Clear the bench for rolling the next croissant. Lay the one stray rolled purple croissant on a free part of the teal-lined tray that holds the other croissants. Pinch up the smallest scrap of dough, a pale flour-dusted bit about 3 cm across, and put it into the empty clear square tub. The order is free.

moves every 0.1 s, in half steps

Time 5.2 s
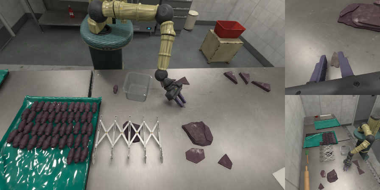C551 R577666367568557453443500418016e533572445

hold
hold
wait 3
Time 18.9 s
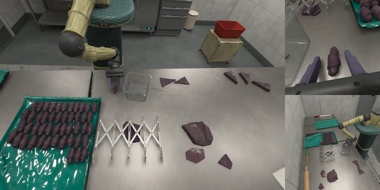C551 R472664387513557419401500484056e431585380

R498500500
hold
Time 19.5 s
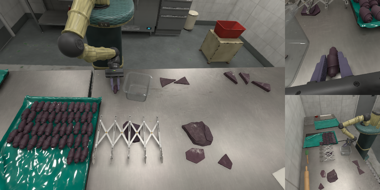C551 R471664387513558419401500484025e431585380

R496448489502504500500
R488428470e477418476
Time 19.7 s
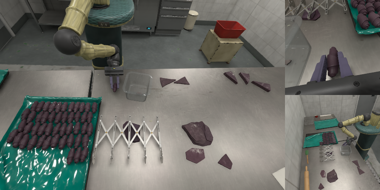C551 R471657385512558420401500486025e429581379

R483422451504504501500
R473430433504506501500
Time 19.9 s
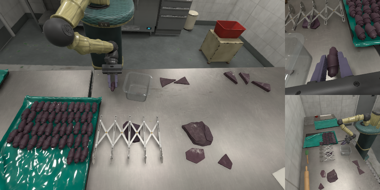C551 R469649378510560420401500487025e426570376

R465446422504506501500
R454460416504504501500e445392504
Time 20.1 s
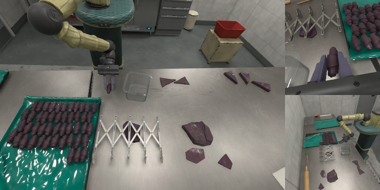C551 R464644370508561421401500489025e420558375

R449470418504504501500e446400510
R448480412502504498500e451416515
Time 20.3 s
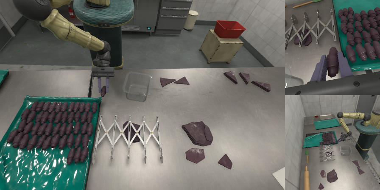C551 R459641361507562422400500491025e414547377

R447486409502504498500
R444490411504504501500
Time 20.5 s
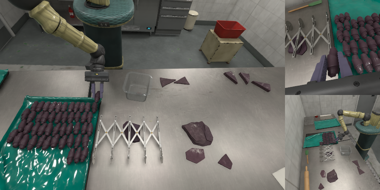C551 R453640350506563422400500492025e409540379

R444492411504504501500
R444494413504504501500
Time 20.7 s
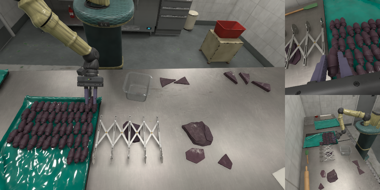C551 R447640340505564423400500494025e405535381

R442494411504504501500
R442492411502504500500e486478510
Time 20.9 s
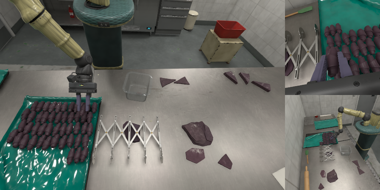C551 R441639330504565424400500495025e403532382

R444492413502504500500e495486505
R442492415504506501500
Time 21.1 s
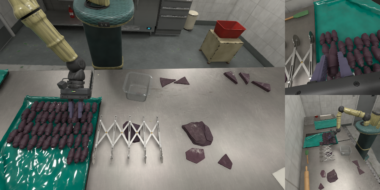C551 R435639321503566425400500496025e402530383

R442494411504506501500
R443500409502506498500
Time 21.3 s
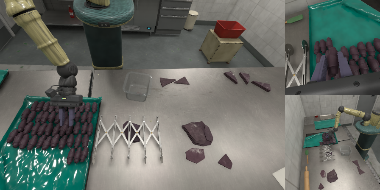C551 R429639311501567426400500499025e402530383

R442504411502504498500
R444506413504504501500
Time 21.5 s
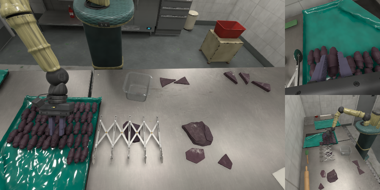C551 R423639301500568426400500500025e401533383

R446514413504506501500
R452530416504506501500
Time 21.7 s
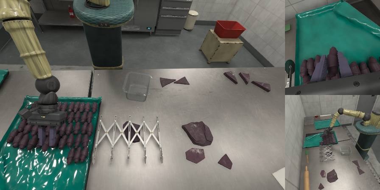C551 R417642291498569428400500503025e403537381

R456544427504506501500
R472546454
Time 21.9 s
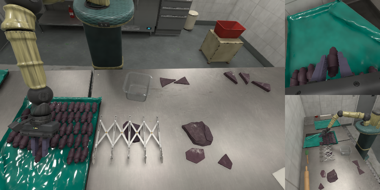C551 R412647284497570429400500504025e407544379

R489542478502502500500
R499528496
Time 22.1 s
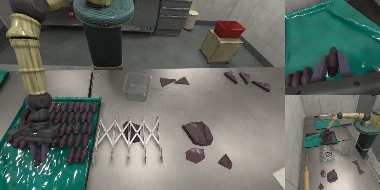C551 R412651282497571430400500505025e409551378

hold
hold
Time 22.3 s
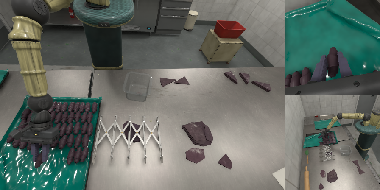C551 R412652282496571430400500505025e410552378

hold
hold
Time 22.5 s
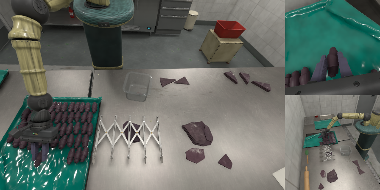C551 R411652283496571429400500505025e409552378

R500498502
R502500498
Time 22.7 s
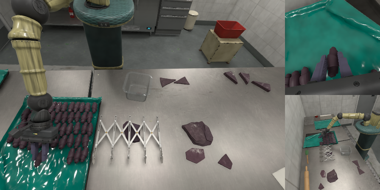C551 R411652282496571430400500505025e409552378

R502508498
R503522496
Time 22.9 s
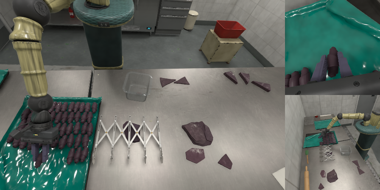C551 R412653282497571430400500505025e410553378

R501538492
R501548490
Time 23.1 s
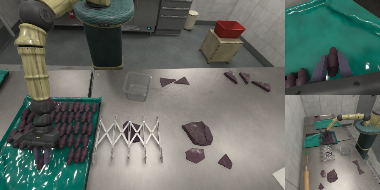C551 R412658280496571430400500505025e411558378

R499542490
R501530494
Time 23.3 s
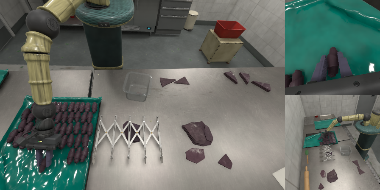C551 R412663279496571430400500505025e414565378

R498516498
hold
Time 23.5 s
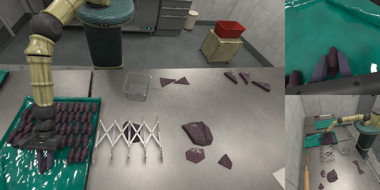C551 R412664279496571430400500505025e415568378

hold
hold
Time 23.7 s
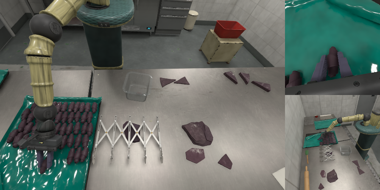C551 R412664279496571429400500505025e415568378

hold
R502500502
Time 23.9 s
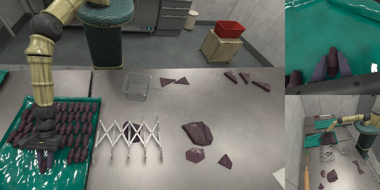C551 R412664279496571429400500505025e415568378

R498500502
hold
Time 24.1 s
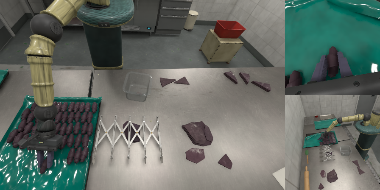C551 R412664279496571429400500505025e415568378

hold
hold
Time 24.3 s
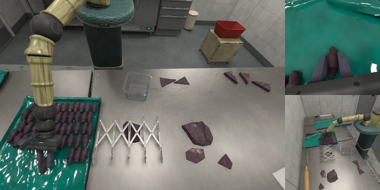C551 R412664279496571430400500505025e415568378

R499498504500500500521
hold
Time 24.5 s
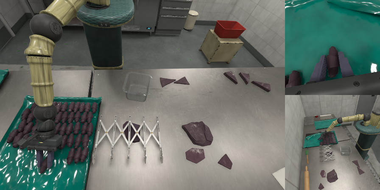C551 R412664279496571430400500505039e415568378

hold
hold
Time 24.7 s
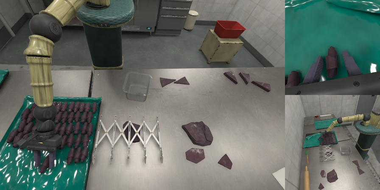C551 R411664279496571430400500505046e414568378

R501496504
hold
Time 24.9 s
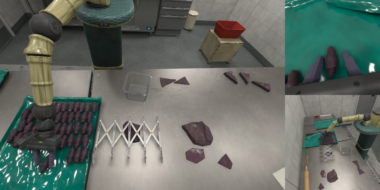C551 R411664279496571430400500505046e414568378

hold
R504498501
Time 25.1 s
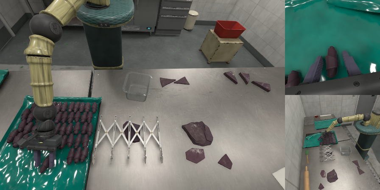C551 R411664279496571430400500505046e414568378

hold
R502498502500500500509
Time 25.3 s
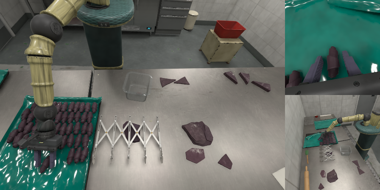C551 R412664279496571430400500505046e415568378

R499480508
R498454516
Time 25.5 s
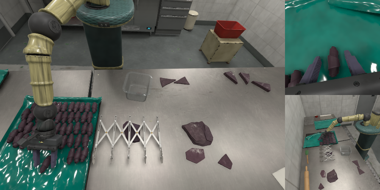C551 R412662279496571430400500505055e414567378

R498424528e476404497
R500408544
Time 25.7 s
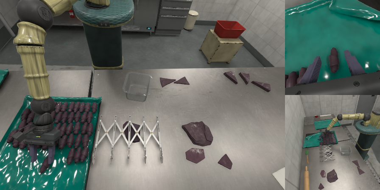C551 R412653282496571429400500505055e411557378

R498400554
R501404563
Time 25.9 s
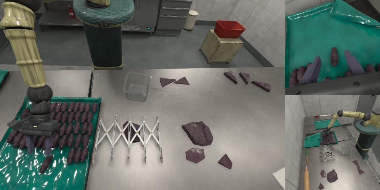C551 R412643288496571429400500505055e407543379

R502420557
R503440547
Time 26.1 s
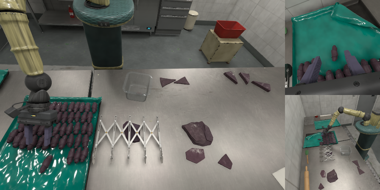C551 R413635294497571429400500505055e404532382

R502464529
R498486512
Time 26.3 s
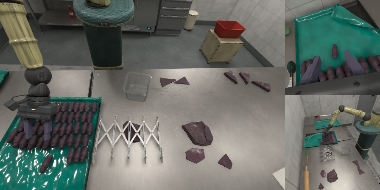C551 R413632296496571429400500505055e403527384

R496498501
hold
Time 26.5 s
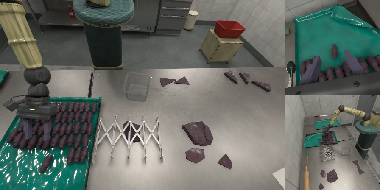C551 R413632296496571430400500505055e403526384

hold
hold
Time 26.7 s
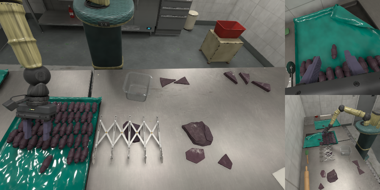C551 R412632296496571430400500505055e403526384

hold
hold
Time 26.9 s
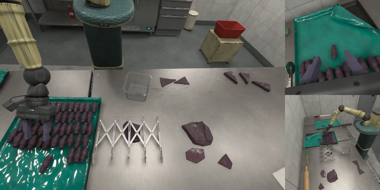C551 R412632296496571430400500505055e402526384

hold
R504498503
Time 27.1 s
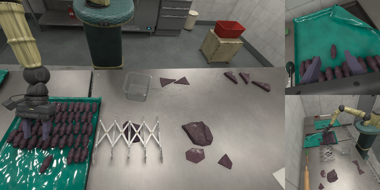C551 R412631297496571429400500505055e402526384

R506500501500500500500
hold
